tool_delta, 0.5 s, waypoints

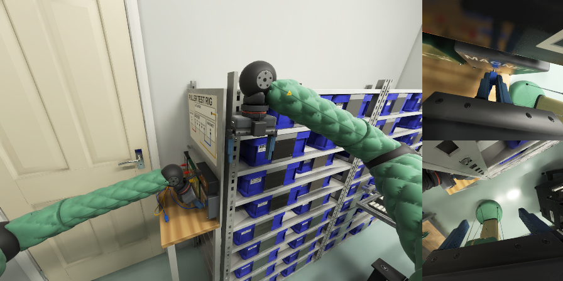R 114 188 378, 0 100 0, 99 0 16, 110. L -54 495 506, 47 87 18, 37 -1 -93, 14. Camera 1456, 0 34 94, 100 0 0

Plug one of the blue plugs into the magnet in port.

R500498500 L507500504500501500486
